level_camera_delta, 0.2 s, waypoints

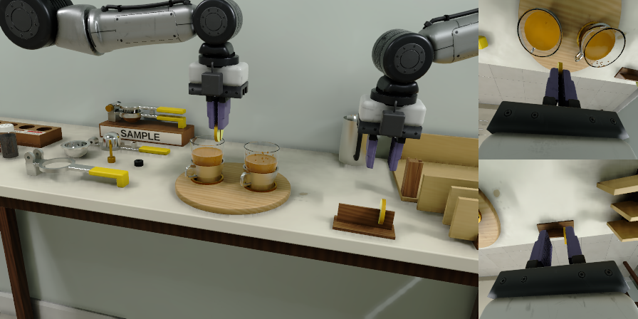R 250 218 633, 1 100 6, 97 1 -23, 26. L -31 179 706, 2 100 6, 97 0 -25, 5. Base. Camera 331, 1 34 94, 100 -4 0

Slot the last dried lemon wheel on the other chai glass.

R492518447493501501500 L466503516501500500501 B500500500
